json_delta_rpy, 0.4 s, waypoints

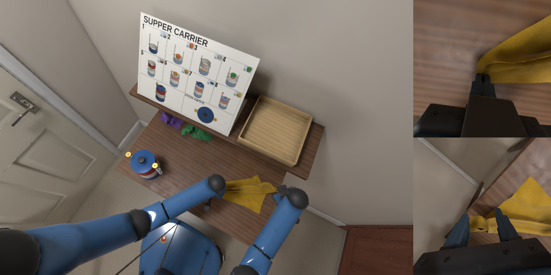R 568 -305 87, 21 0 -98, -75 65 -16, 50. L 447 -27 13, 0 0 -100, -9 -100 0, 5. Base. Camera 293 -51 1037, 36 17 -92, 47 -88 2

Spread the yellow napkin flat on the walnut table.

{"right": {"position": {"x": 0.4, "y": 0.2, "z": -0.2}}, "left": {"position": {"x": -1.4, "y": 1.1, "z": -3.3}, "rotation": {"roll": 0.2, "pitch": 0.3, "yaw": 0.0}, "grip": 0.02}, "base": {"forward": 0.0, "left": -0.1, "turn_left": 0.0}}
